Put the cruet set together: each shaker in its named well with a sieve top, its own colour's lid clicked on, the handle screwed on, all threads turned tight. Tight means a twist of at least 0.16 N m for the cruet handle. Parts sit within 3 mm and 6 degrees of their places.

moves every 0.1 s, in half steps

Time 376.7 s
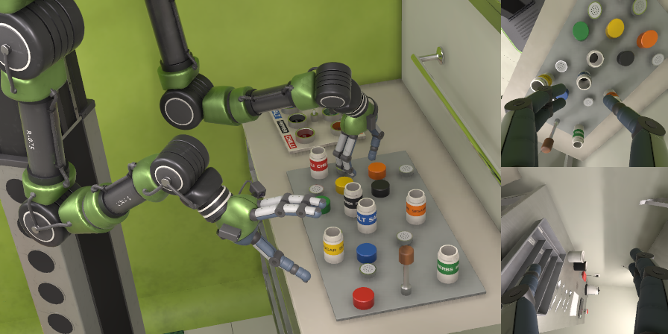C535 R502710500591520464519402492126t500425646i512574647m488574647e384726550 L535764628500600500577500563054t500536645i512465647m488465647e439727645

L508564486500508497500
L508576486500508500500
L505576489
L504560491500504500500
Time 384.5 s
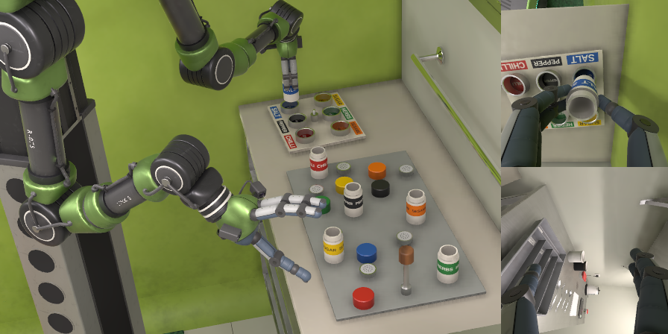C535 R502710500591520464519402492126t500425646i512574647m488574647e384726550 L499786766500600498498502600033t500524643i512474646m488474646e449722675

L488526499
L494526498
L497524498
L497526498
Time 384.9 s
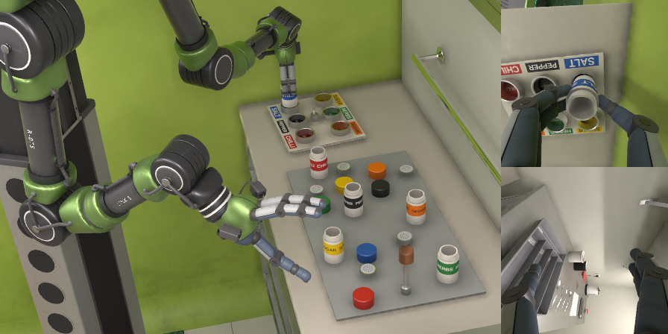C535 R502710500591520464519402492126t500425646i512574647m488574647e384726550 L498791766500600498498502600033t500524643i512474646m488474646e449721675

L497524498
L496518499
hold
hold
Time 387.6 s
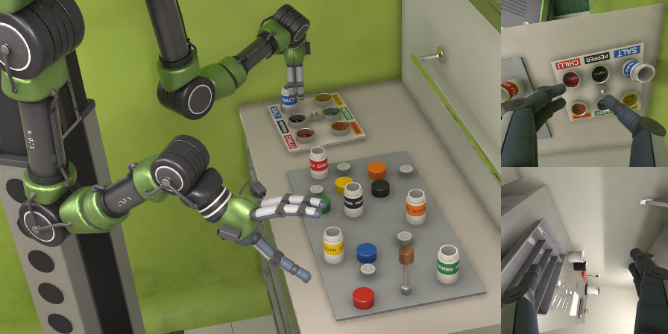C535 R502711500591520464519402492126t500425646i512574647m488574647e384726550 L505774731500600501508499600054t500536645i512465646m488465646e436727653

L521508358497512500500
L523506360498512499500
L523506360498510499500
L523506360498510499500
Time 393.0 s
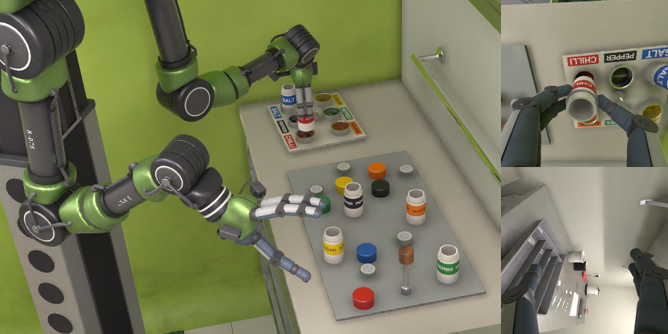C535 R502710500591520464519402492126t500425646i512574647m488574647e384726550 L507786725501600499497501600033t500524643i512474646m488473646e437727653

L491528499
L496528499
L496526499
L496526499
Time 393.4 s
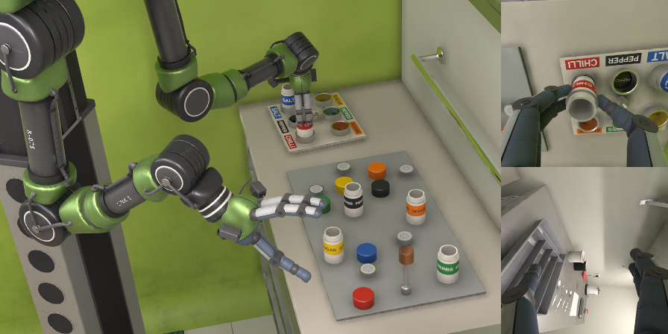C535 R502711500591520464519402492126t500425646i512574647m488574647e384726550 L507791725500600499497501600033t500524643i512474646m488473646e437727653

L497524498
L497518498
hold
hold
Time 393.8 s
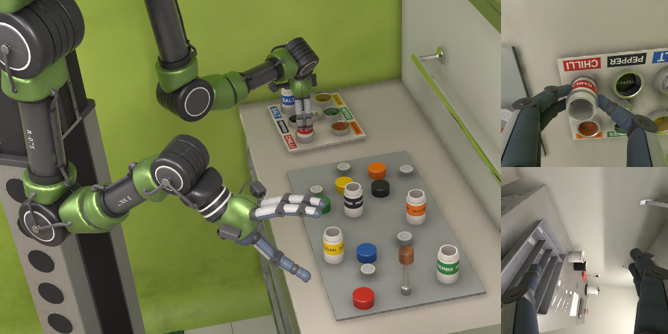C535 R502710500591520464519402492126t500425646i512574647m488574647e384726550 L507794725500600499497501600033t500524643i512474646m488473646e437727653

hold
L497502498500502500500t500470486i500528489m500531488
Lt500489497i500510498m500511498
Lt500501500i500499500m500499500
Lt500501500i500498500m500498500
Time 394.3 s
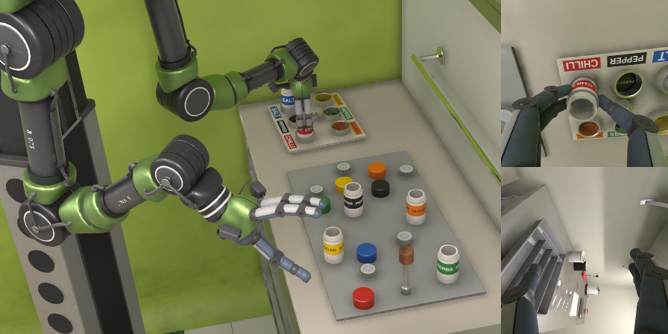C535 R502710500591520464519402492126t500425646i512574647m488574647e384726550 L507794725500600499498501600036t500526644i512474646m488472646e437727653

Lt500502500i500497500m500497500
Lt500503500i500496500m500496500
Lt500508501i500492500m500493500
L497496498503500500500t500509501i500494500m500495500
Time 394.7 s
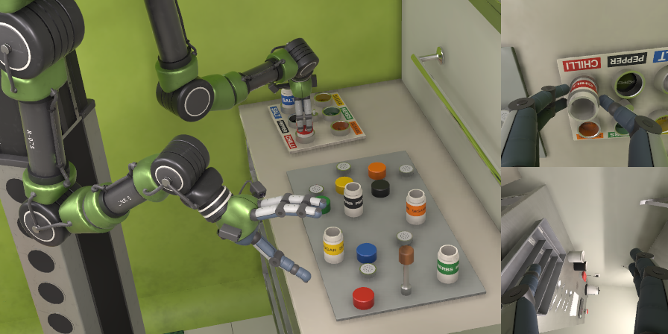C535 R502711500591520464519402492126t500425646i512574647m488574647e384726550 L507794725500600499498501600045t500530644i512469646m488468646e437727653

L496472499t500507501
L498444496t500503501
L501416481500502500500
L509406460500508500500
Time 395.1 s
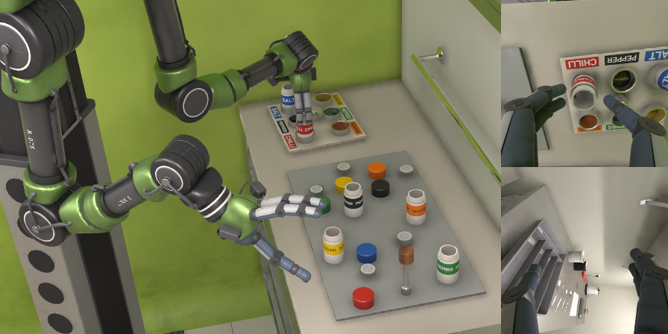C535 R502710500591520464519402492126t500425646i512574647m488574647e384726550 L507787725500600500498500600055t500537645i512465646m488465646e436727652

L518424425500516500500
L529454393500524500500
L533482369500528500500
L536494362500530500500
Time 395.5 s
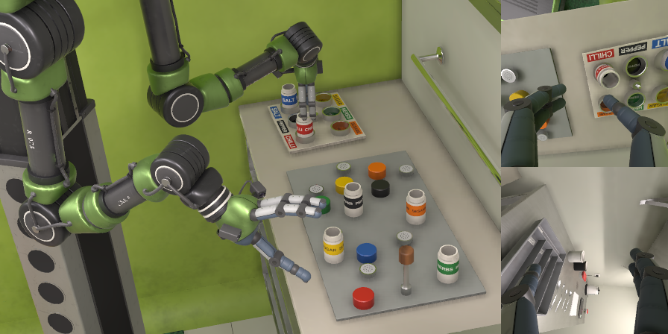C535 R502711500591520464519402492126t500425646i512574647m488574647e384726550 L511777710500600500509500600055t500537645i512465646m488465646e431727648

L536500362500530500500
L536502362498530499500
L537502360498530499500
L537502360498532499500
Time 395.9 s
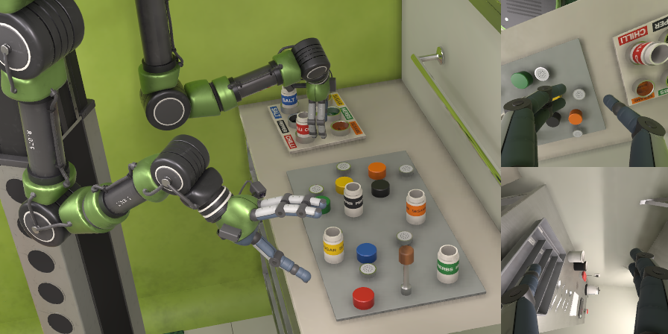C535 R502710500591520464519402492126t500425646i512574647m488574647e384726550 L518777687500600501526499596055t500537645i512465646m488465646e426727647

L537502360498532499500
L537500360497532500500
L539500361497530500500
L538500363497530500500
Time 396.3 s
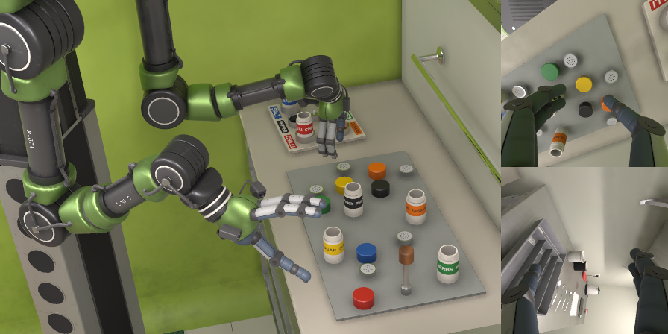C535 R502710500591520464519402492126t500425646i512574647m488574647e384726550 L524776664500600501544499590055t500537645i512465646m488465646e427727648

L535504373498528499500
L529508389498524499500
L520516419498516499500
L512522448498510499500
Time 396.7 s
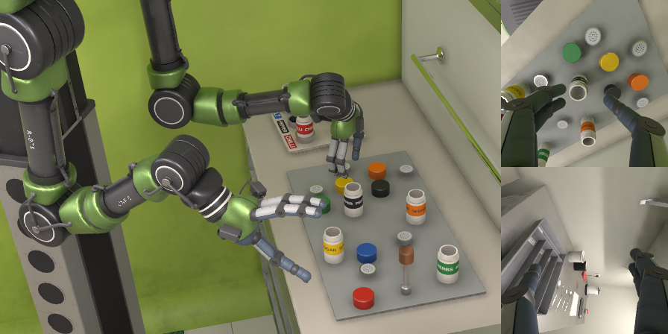C535 R502711500591520464519402492126t500425646i512574647m488574647e384726550 L530777645500600501556499583055t500537645i512465646m488465646e432727648

hold
L500510490
hold
hold
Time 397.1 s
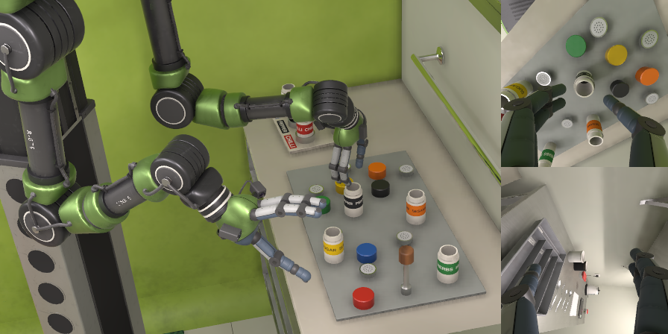C535 R502710500591520464519402492126t500425646i512574647m488574647e384726550 L531780642501600500558500582055t500537645i512465646m488465646e433727648

hold
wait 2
L498524499
L500550497
L500570497
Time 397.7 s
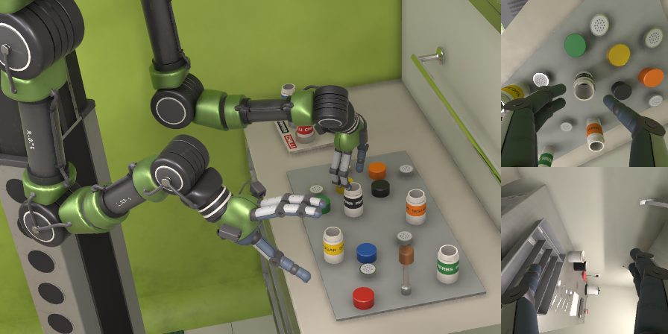C535 R502710500591520464519402492126t500425646i512574647m488574647e384726550 L531784642500600500558500582055t500537645i512465646m488465646e433727648

L498574499t500496500i500504500m500504500
L498562499500500500500t500489500i500510500m500511500
L496548499t500488498i500509499m500509499
L497528498t500498500i500502500m500502500
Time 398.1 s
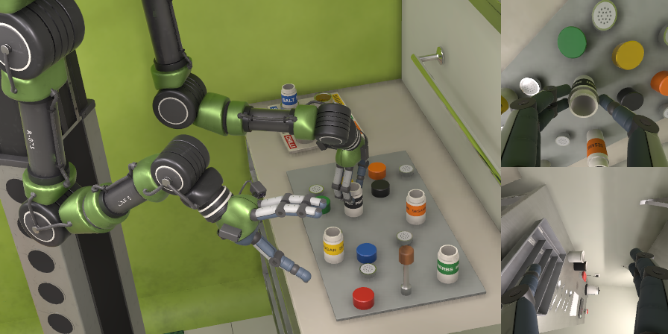C535 R502710500591520464519402492126t500425646i512574647m488574647e384726550 L531794642500600500558500582038t500528645i512473646m488472646e434727647

Lt500499500i500501500m500501500
Lt500480494i500515497m500516496
Lt500462482i500529490m500530489
Lt500456472i500536484m500538483
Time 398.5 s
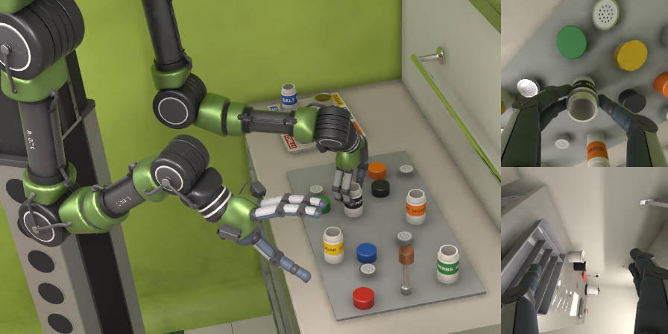C535 R502710500591520464519402492126t500425646i512574647m488574647e384726550 L531795642500600500558500582034t500525644i512474646m488473646e434727647

Lt500459476i500534485m500536484
Lt500461478i500535485m500537484
L497496500
L495478507
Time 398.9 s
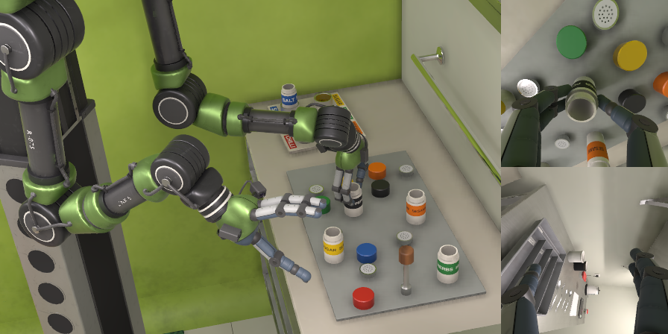C535 R502710500591520464519402492126t500425646i512574647m488574647e384726550 L531795642500600500558500582033t500524643i512474646m488473646e434727647

L492456519
L486442548500496500500
L478440580500494500500
L470452609500492500500
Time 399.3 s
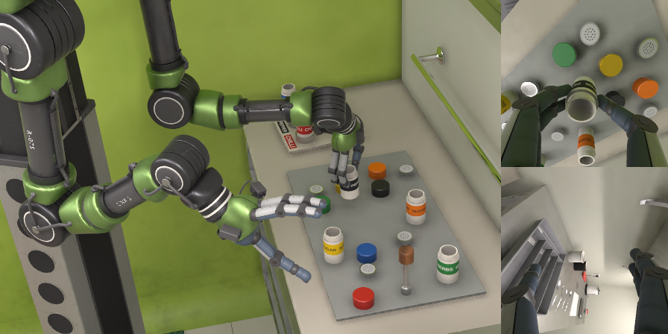C535 R502711500591520464519402492126t500425646i512574647m488574647e384726550 L529786651500600499556500583033t500524643i512474646m488473646e431727648

L467462621500490500500
L466470625502490501500t500462479
L466472625502490501500
L466472625502490501500
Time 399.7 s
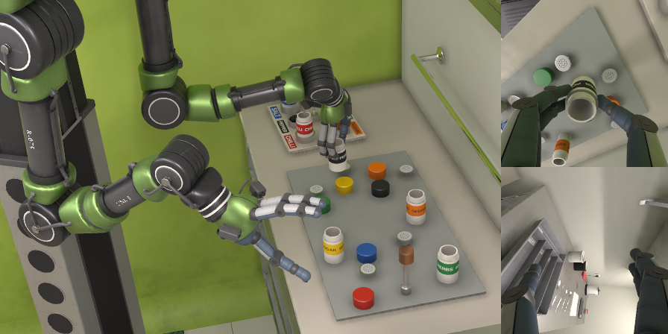C535 R502710500591520464519402492126t500425646i512574647m488574647e384726550 L524781672500600499551501586033t500524643i512474646m488473646e426727648

L465472627500490500500
L466472625500490500500
L465472627500490500500
L468472626502490501500
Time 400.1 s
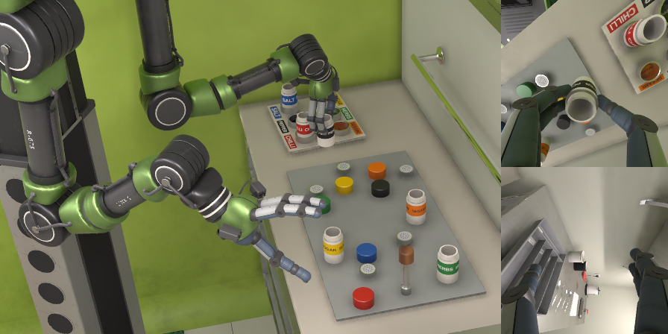C535 R502710500591520464519402492126t500425646i512574647m488574647e384726550 L519776694500600498546502589033t500524643i512474646m488473646e426727646

L466472628503490500500
L466472628502490501500
L465474627502490501500
L465478627500490500500
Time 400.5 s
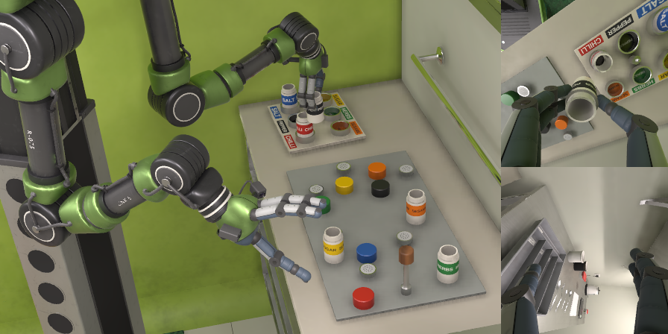C535 R502710500591520464519402492126t500425646i512574647m488574647e384726550 L514772715499600498541502591033t500524643i512474646m488473646e432727649

L465486627500490500500t500463480
L466502625501490498500
L469520617502492501500
L473542594502494501500
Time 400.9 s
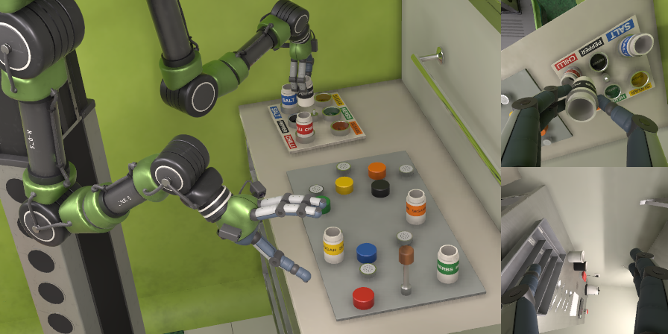C535 R502710500591520464519402492126t500425646i512574647m488574647e384726550 L509773736499600498536502593033t500524643i512474646m488473646e439726656

L480558567502496501500
L487558535
L492548514501498498500
L496530502
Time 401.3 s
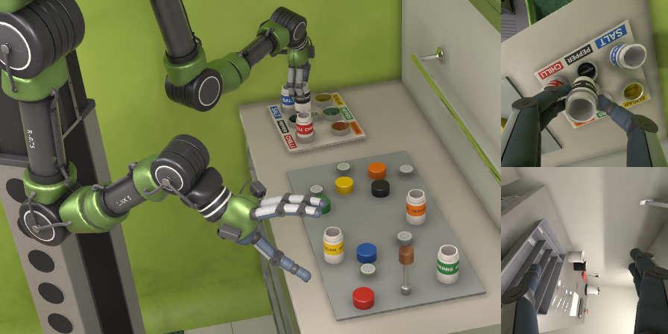C535 R502710500591520464519402492126t500425646i512574647m488574647e384726550 L507782743499600498535502594033t500524643i512474646m488473646e442726660

hold
hold
hold
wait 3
L482508505
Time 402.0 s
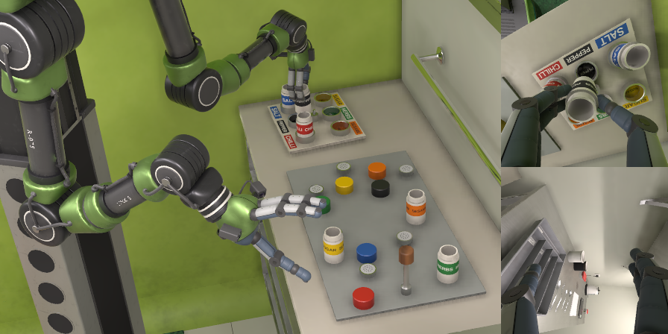C535 R502710500591520464519402492126t500425646i512574647m488574647e384726550 L507783743500600498534502594033t500524643i512474646m488473646e441726660

L470518511
L466526513
L475528512t500463481i500536484m500537483
L485528507
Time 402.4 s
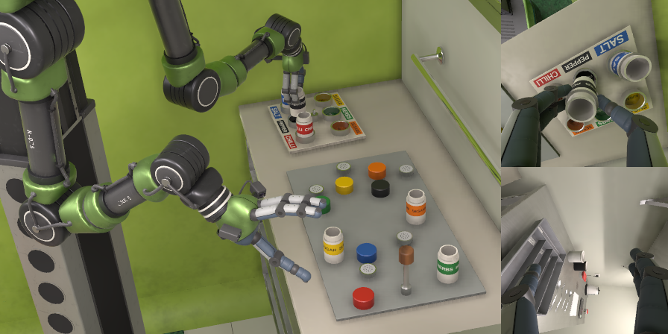C535 R502710500591520464519402492126t500425646i512574647m488574647e384726550 L503786745500600498534502594033t500524643i512474646m488473646e440726660

L492528501
L496526499
L497526498t500463481i500535484m500537484
L497524498m500536484
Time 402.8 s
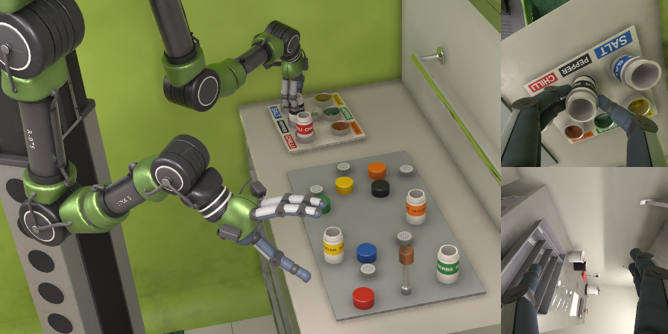C535 R502711500591520464519402492126t500425646i512574647m488574647e384726550 L502791745500600498534502594033t500524644i512474646m488473646e441726660

L496524499t500464482
L496518499
hold
hold
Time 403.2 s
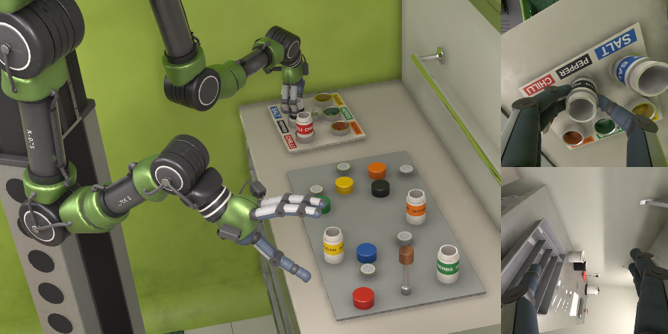C535 R502710500591520464519402492126t500425646i512574647m488574647e384726550 L502795746500600498534502594033t500524644i512474646m488473646e441726661

hold
Lt500472488i500527490m500528490
L497502498500502500500t500490497i500510498m500510498
Lt500501500i500499500m500499500
Lt500502500i500498500m500498500
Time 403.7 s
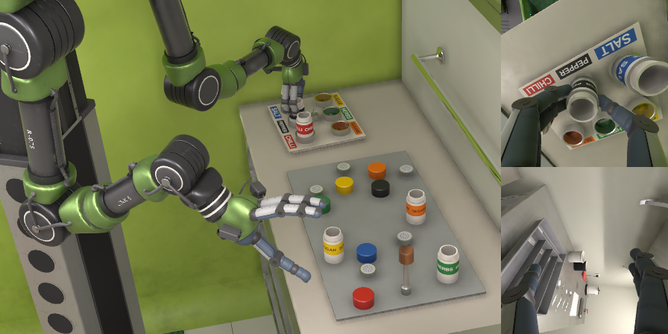C535 R502710500591520464519402492126t500425646i512574647m488574647e384726550 L502795745500600498535502594036t500526644i512474646m488473646e441726661

Lt500502500i500496500m500496500
Lt500503500i500496500m500496500
L497500498503500500500t500508501i500493500m500493500
L497494498504500498500t500508501m500495500
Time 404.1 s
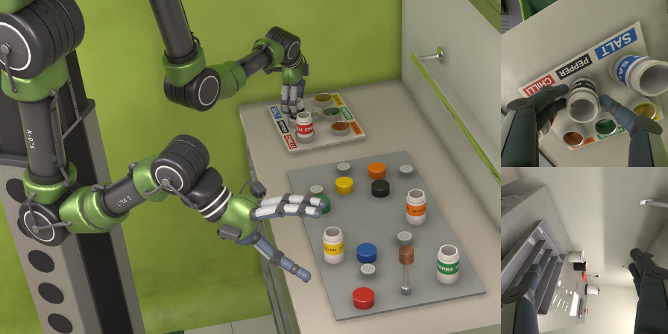C535 R502711500591520464519402492126t500425646i512574647m488574647e384726550 L502795745499600499535501594048t500532645i512468646m488467646e441726660

L497472498
L498446496503498500500
L505418486
L513406468500502500500
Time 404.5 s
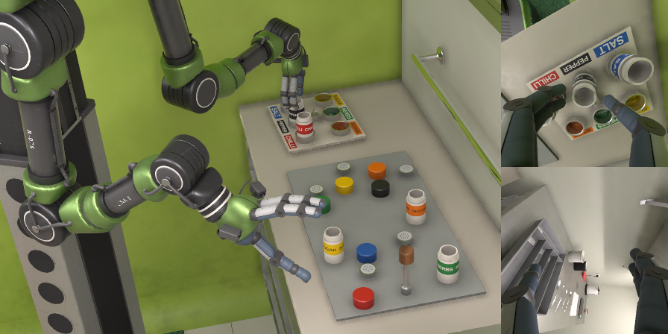C535 R502710500591520464519402492126t500425646i512574647m488574647e384726550 L503785744500600500535500594054t500536645i512465646m488465646e440726659

L530424436500506500500
L547454406498510499500
L559480385500512500500
L563494378500512500500
